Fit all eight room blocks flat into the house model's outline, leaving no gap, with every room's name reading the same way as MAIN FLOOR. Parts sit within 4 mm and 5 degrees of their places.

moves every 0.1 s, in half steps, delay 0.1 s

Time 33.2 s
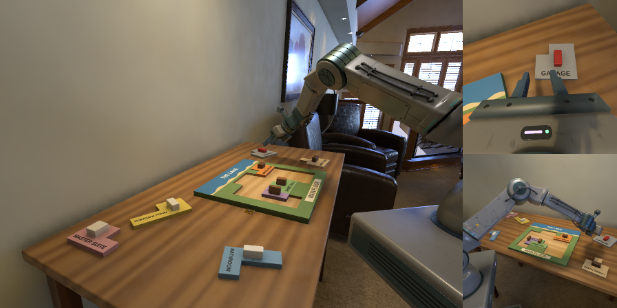C516 R540569533447567552570500572041e573491424

R514516551502508502500
R507508527
hold
R500498500
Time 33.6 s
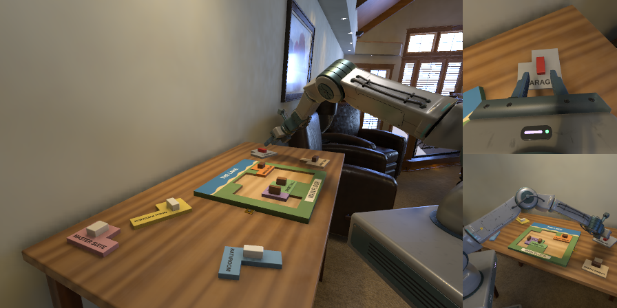C516 R543572544450566556574500567041e576499431

R500500500
hold
R493506507
R482518518
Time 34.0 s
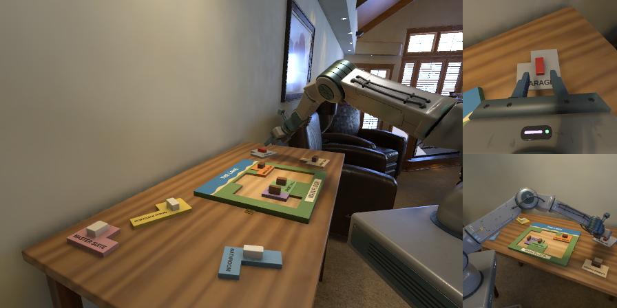C516 R543572544450566556574500567041e576499431

R472532532
R468540538
R472538534
R479530525
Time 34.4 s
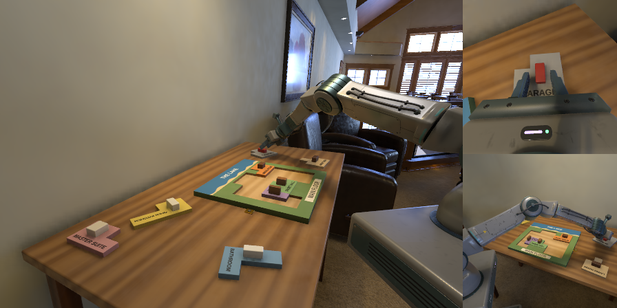C516 R537579550450566556574500567041e577508435

R486516516
R495506507
hold
hold
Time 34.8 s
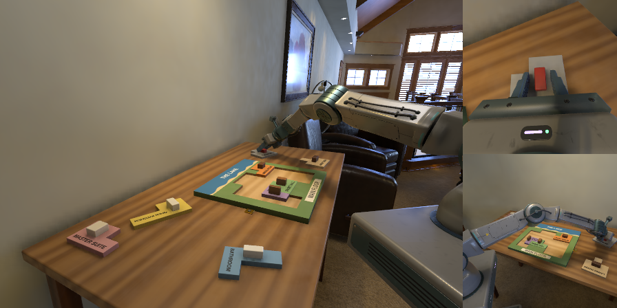C516 R535582553450566556574500567041e578516438

R500500500500500500460
hold
hold
hold
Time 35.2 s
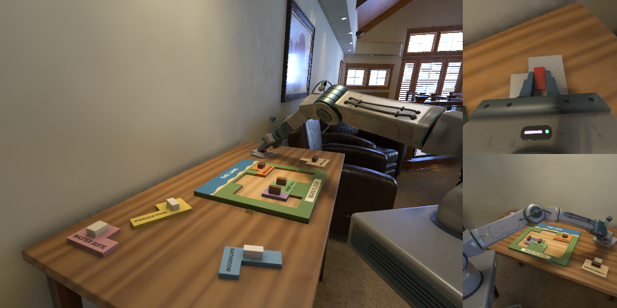C516 R535582553450566556574500567021e578516438

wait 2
R502478496
R503458488500498500500e488466483
R510438463500494500500
R518442433500492500500
R523452407500488500500
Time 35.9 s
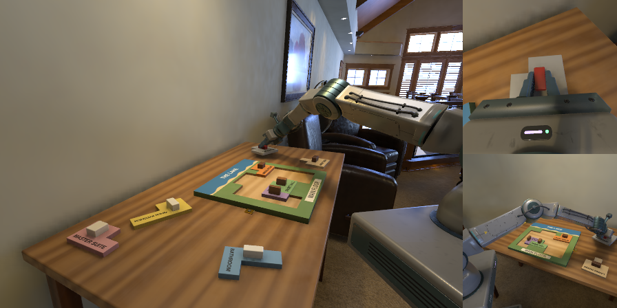C516 R536575550449566555573500568021e576509435

R527470390498484500500e489396437
R529484384498484500500
R529492384498484500500
R529496384500484500500e506428449
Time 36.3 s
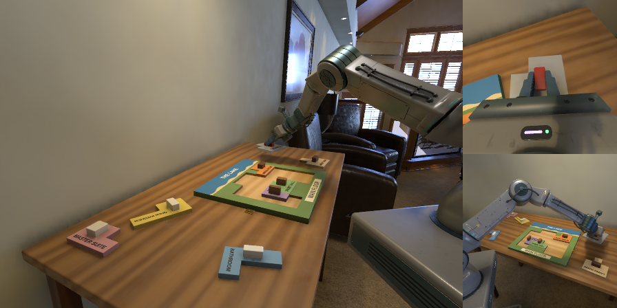C516 R541568530444565551567500574021e574488423

R531500384500482498500e506438451
R531500384498482498500e509444453
R528500382498482500500e513446454
R531500384498484500500e515450458
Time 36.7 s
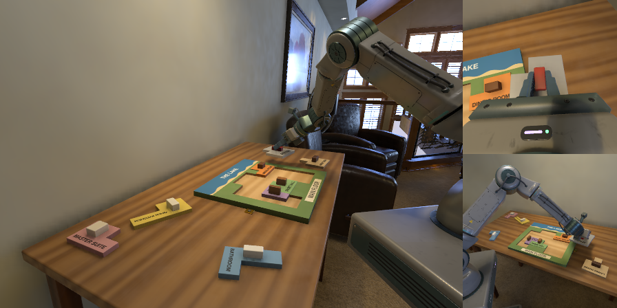C516 R547568508439566544558500581021e575475413

R531502384500484500500e517452460
R531504386500484500500e518458464
R529510388498484500500e514468468
R525520402498486500500
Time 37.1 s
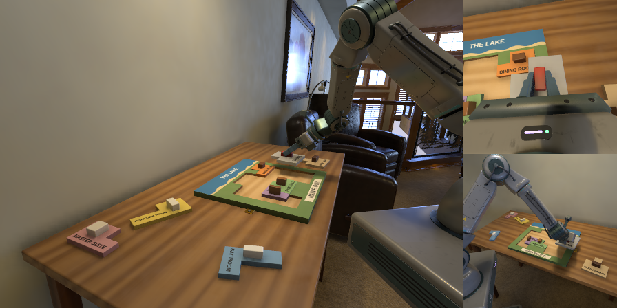C516 R554568485434565538550499587021e579465405

R519528421
R512532452500496500500
R505530477
R503520494
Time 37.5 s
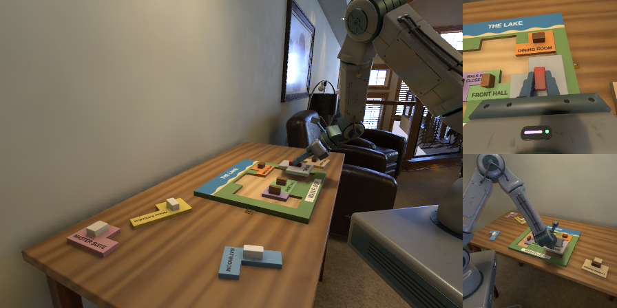C516 R558573469432566533544500590021e579463402

R502510498
hold
hold
hold
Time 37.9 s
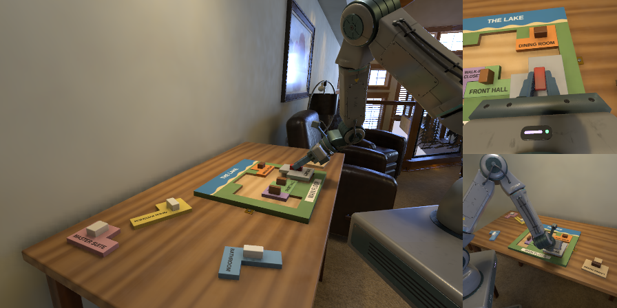C516 R558576468432566533544500590021e578465404

R502502502500498500500
R502504502
R502510502
R502512500502500502500
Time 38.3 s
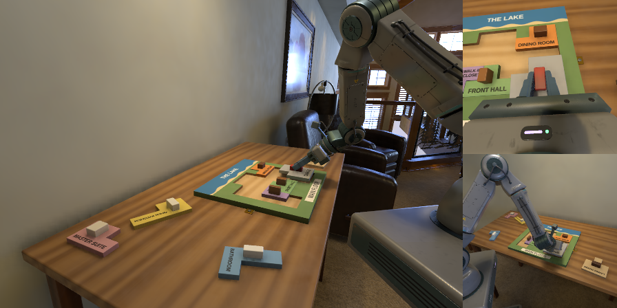C516 R558576468432566532543500590021e578465404

R502514500
R504516500500500500500
R502512498
R502508498
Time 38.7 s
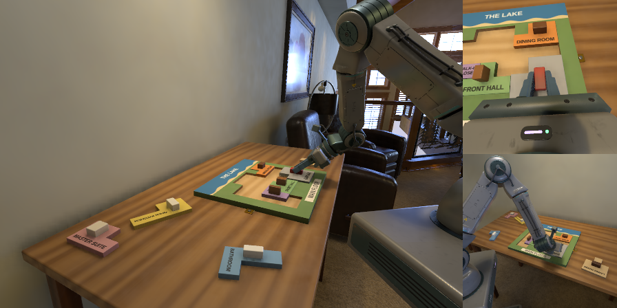C516 R559580468432565533543500590021e577467406

hold
hold
hold
R500502500500500500512
hold
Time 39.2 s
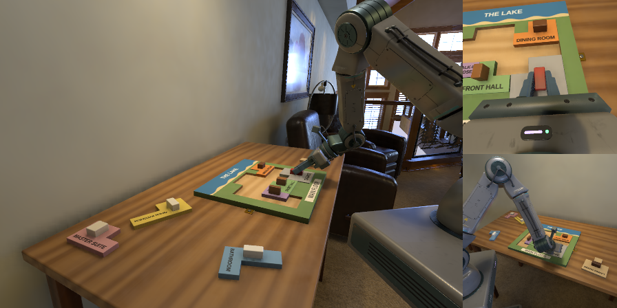C516 R559580468432565533543500590021e577468407

R500500500
hold
hold
hold
R498476498
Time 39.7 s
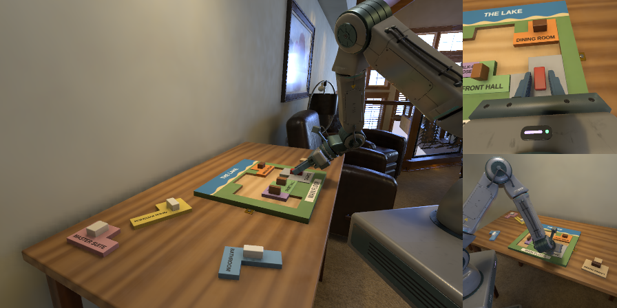C516 R559580468432565533543499590033e576468407

R493450495500500500522e518462466
R478436480e520448445
R458444465e516450434
R431464448e506460431
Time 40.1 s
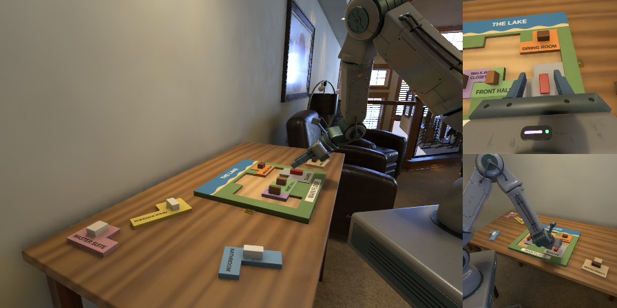C516 R556571466432565533543499590055e579462401

R418482435e494474432
R411496428e484484435
R409500428500498498500e483488438
R411500428e483492440
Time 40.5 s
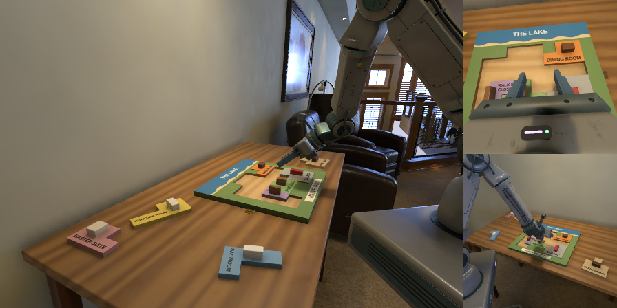C516 R540568453432565533543500590055e579456387

R409500428e483496440
R411500428e483498442
R409500428498500498500e481502444
R411500428
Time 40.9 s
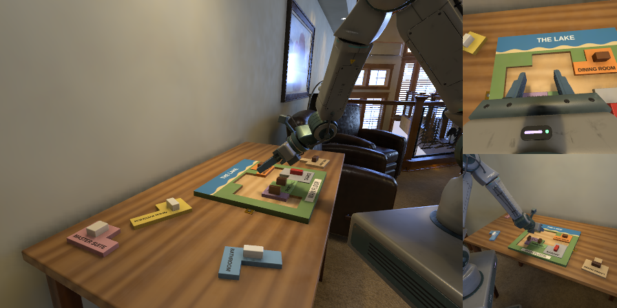C516 R521568438432566532542500591055e575455375

R409502428500498498500
R411500428
R409498430
R409500428e475520439
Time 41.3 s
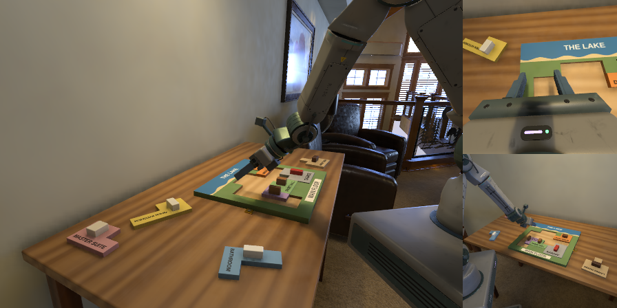C516 R503568423433567531542500591055e571456364

R409502428500500498500e467530425
R409500428e466536417
R409498430e469536425
R411498430500498500500e475536439
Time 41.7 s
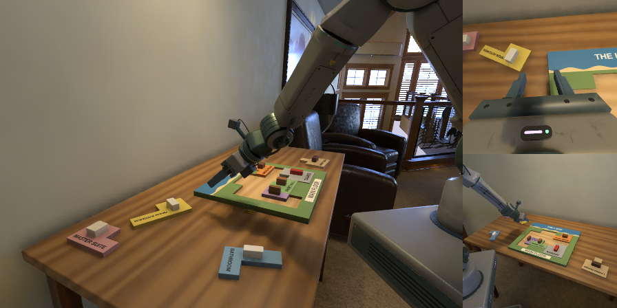C516 R485568408433568530541500591055e565461350

R409500430e479532456
R409500428e478530470
R409500428500500498500e478528480
R409502428
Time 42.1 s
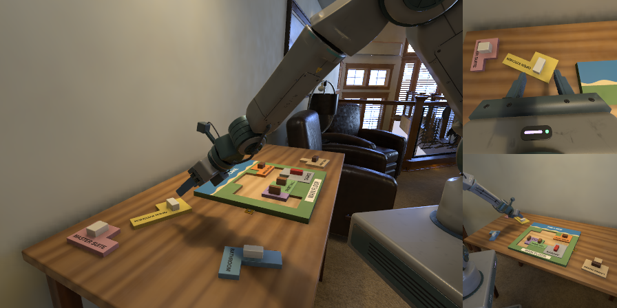C516 R467568393433568530541500591055e561468341

R409504428
R409506428498498500500
R411506428
R416508435
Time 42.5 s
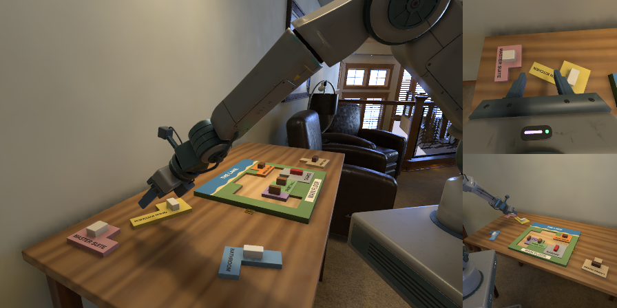C516 R448569378434569529540500591055e555474341

R424510438500498500500
R440510451
R456508465
R476506481500500500500
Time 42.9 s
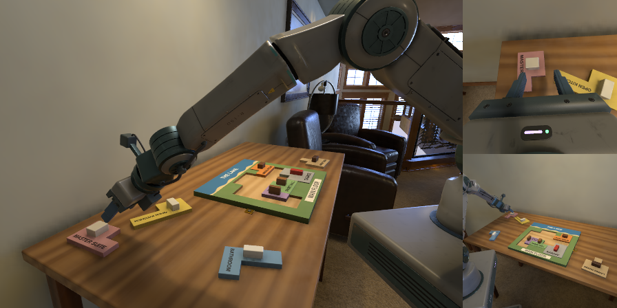C516 R435571367434570529540500592055e548483344

R491502493
hold
hold
hold
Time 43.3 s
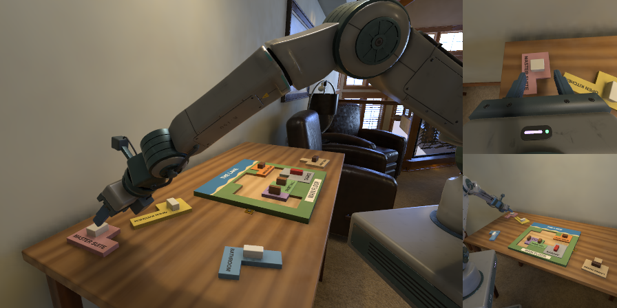C516 R433571366434570529540500592055e547485344

R482512504
R463526508
R451540514
R451542514
R463534510
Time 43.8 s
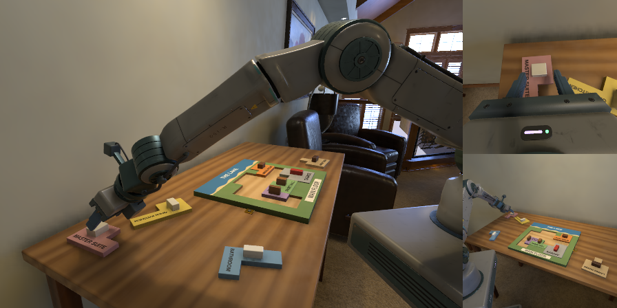C516 R426576367434570529540500592055e543493348

R475528509
R489514505
hold
hold
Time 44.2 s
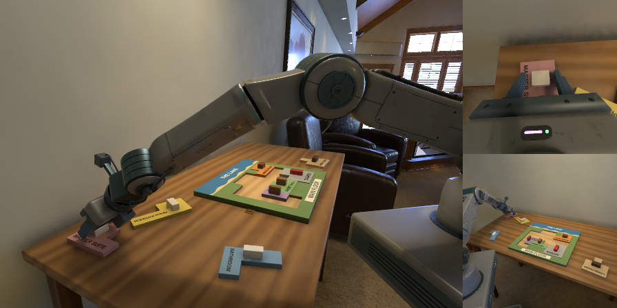C516 R421582369434570529540500592055e539502352

R500498500500500500469
hold
hold
hold
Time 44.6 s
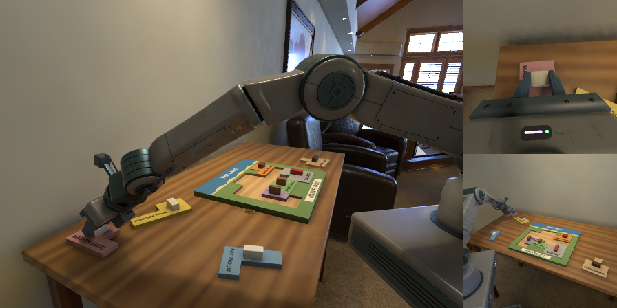C516 R421581369434570529540500592035e539502352

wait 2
R504478504
R511456507500498502500
R526440519500488504500
R546444533502478504500
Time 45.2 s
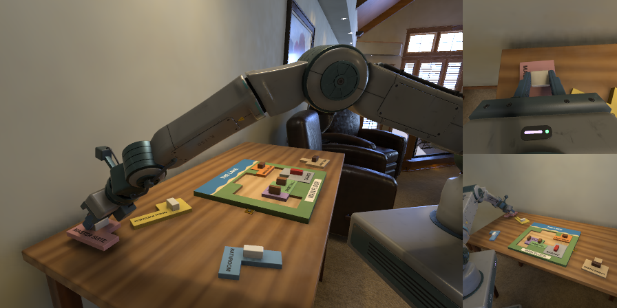C516 R422576370433569528539500592035e540499352

R562456545503470506500
R570470544501464506500
R574484546498462504500
R576490545498460502500
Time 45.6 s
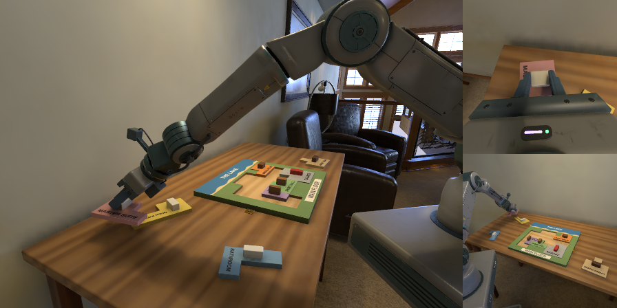C516 R434568378426566514518500598035e548481358

R578496545498458500500
R578500543498458498500
R574498546500458498500e560482636
R574496546500460498500e551486595
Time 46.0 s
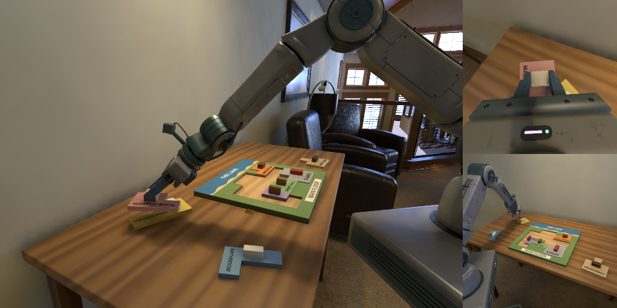C516 R449568388425566493491500600035e558472381

R576498543500460496500
R580502547499460494500
R581504551499460494500
R581500553500460496500
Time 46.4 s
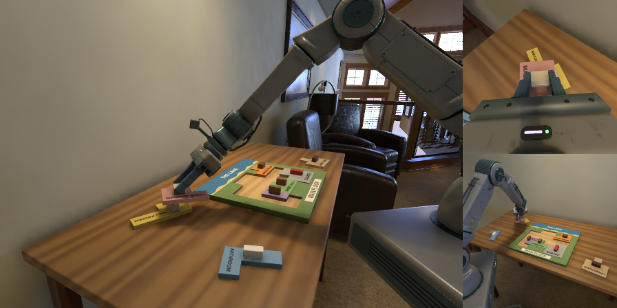C516 R465567397432568473464500593035e567468395

R579500553502460498500
R579500553502458498500
R579500551500458498500
R579500553500460500500
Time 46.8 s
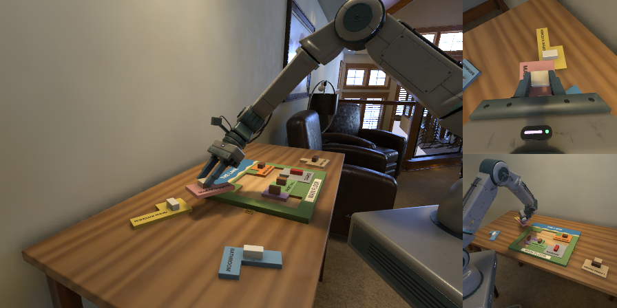C516 R481567407443570456439500579035e572468402

R579500553500460500500
R581500553500460500500
R581504551498460500500
R576508549498462500500
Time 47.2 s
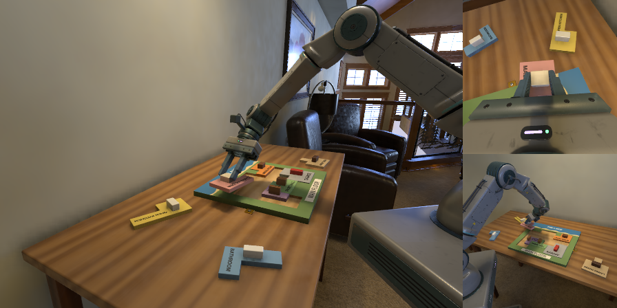C516 R497568418457570443420500560035e576470410

R570518546500470500500e504526532
R561526541500478500500
R541530527
R520530516
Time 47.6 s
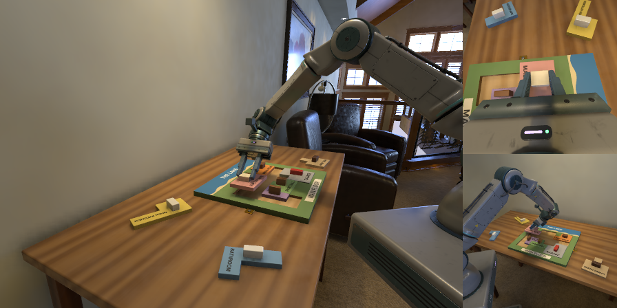C516 R511572427469570435410500543035e578475416

R506522503
R502512500
hold
hold
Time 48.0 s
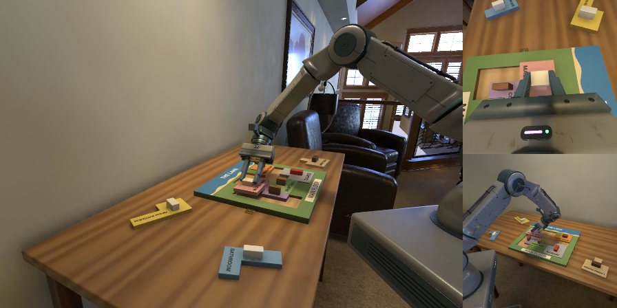C516 R512576428469570435410500543035e578478419

hold
R500500500500500502500
R500504500
R500510500500500502500
R500514500
R500514500
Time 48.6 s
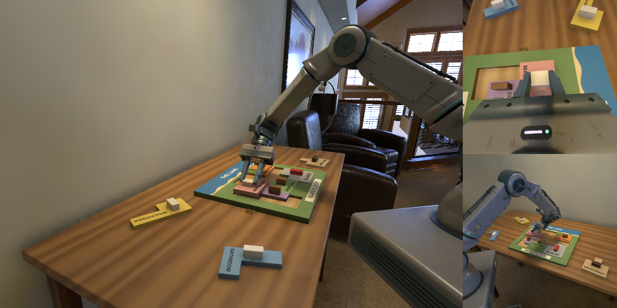C516 R512577428469569435410499543035e578478419

R500514498
R500512498
R500510498
hold
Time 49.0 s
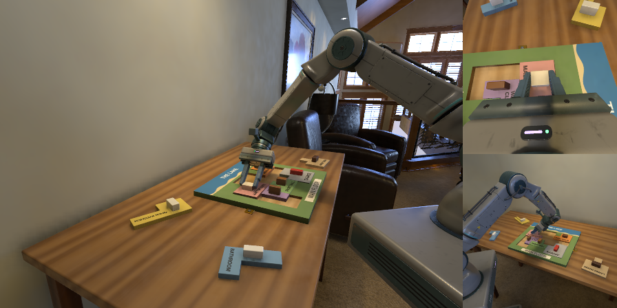C516 R512580428469569435410499543035e578480420

hold
R500502500500500500512
hold
hold
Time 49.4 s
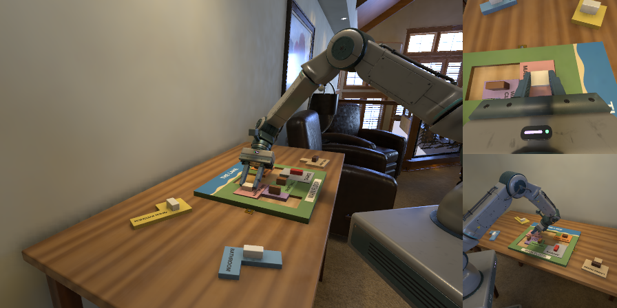C516 R512580428469570436410499543046e577480420

hold
hold
hold
R500474500
R498448500500500500516
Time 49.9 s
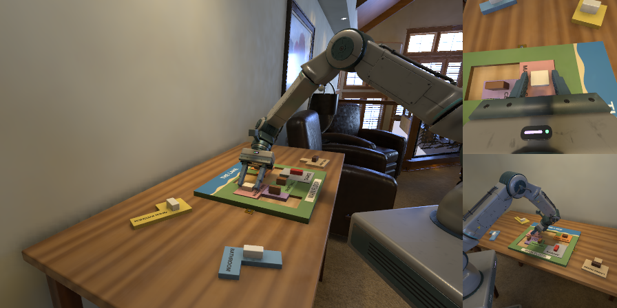C516 R512580428469570436410499543047e577480420

R492426497
R481428490500502500500
R457450479500508500500
R434476470500518500500
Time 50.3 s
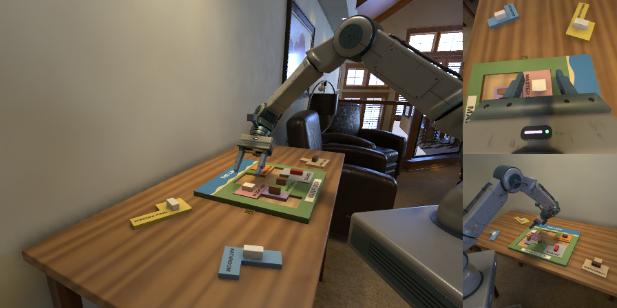C516 R509566426468570436410499544063e580474416

R409494460500528500500
R394500454500534500500
R390508453500536500500
R392514454500538500500
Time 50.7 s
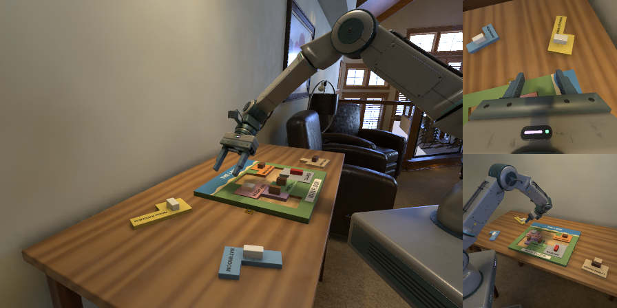C516 R491565418456570443420499560063e575472411

R398520458500536500500
R409524460500532500500
R428526470500524500500e463520474
R447522480500516500500
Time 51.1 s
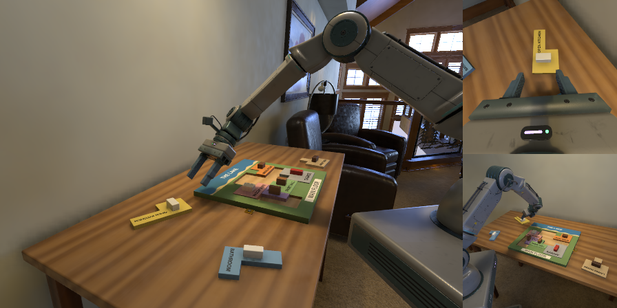C516 R471569409445570454436500577063e568475405

R473512489500508500500
hold
R500500500
hold
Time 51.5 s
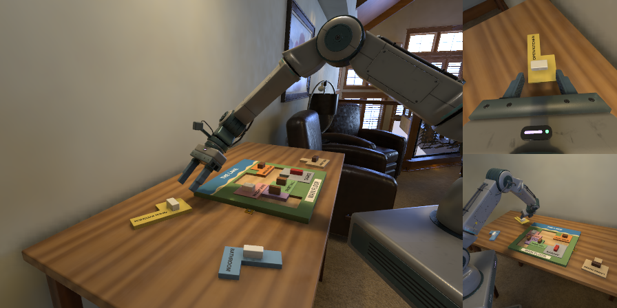C516 R466571407443570456440501580063e563478402

hold
R487512489
R471526477
R462540466
R462544468
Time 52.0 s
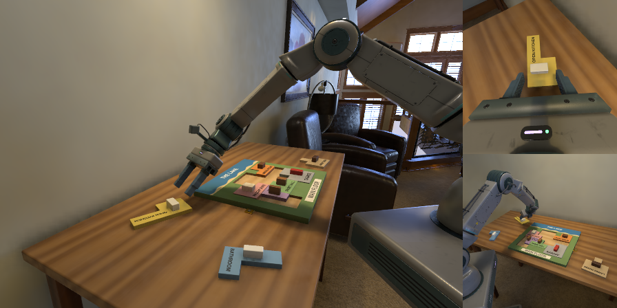C516 R462574404443570456440500580063e561480402

R471536477
R480526484
R491514493
hold
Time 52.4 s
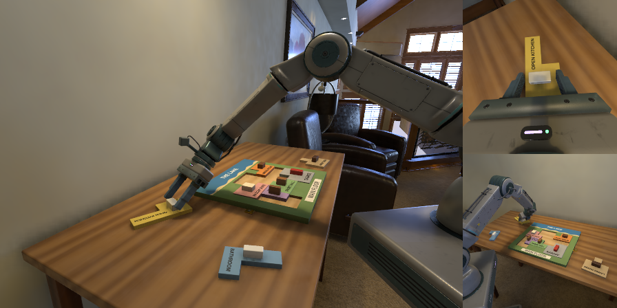C516 R457581400443570456440501580063e556486401

R500500500
R500500500500500500469
hold
R500500500
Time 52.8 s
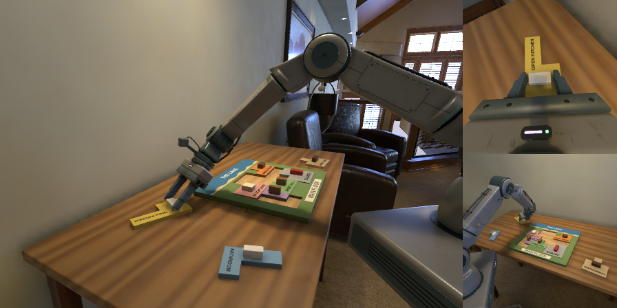C516 R457581400443569456440500580043e556487400

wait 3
R500478500
R502454502
R509430505500504502500
R516426512500508500500
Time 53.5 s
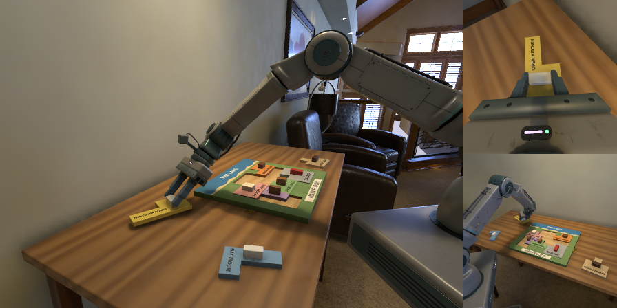C516 R457578400443570456440500580043e557484400

R523440521500518500500
R527464527500528500500
R534486530500536500500
R536494532500540500500
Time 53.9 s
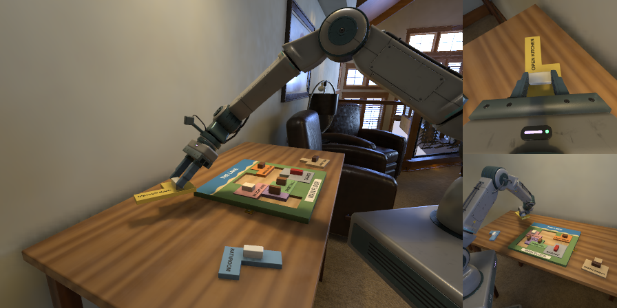C516 R461566403438569463449500586043e564474397

R536498532500542500500
R536500534500542500500e532468498
R536500534502540500500
R536500534502540500500
